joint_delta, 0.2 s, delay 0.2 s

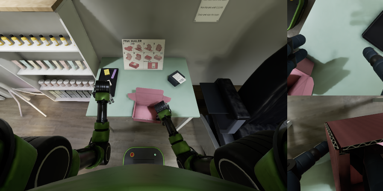R joints -18 -6 92 -25 -99 -65, 397 -136 18, 2 21 -98, 13 97 21, 3, tips 0 -15 144, 12 5 145, -12 5 145. L joints 2 1 112 -18 -77 -154, 518 265 187, 0 0 -100, 88 48 0, 84, tips 0 51 146, 12 -50 146, -12 -49 146. Torso joints 747. Base. Head 0 60. Camera 100 1 936, 50 0 -87, 0 -100 0

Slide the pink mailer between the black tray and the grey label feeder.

R499498503499498501497t500527484i500477487m500477487 L500499502500499500501t500500500i500501500m500500500 B512506500
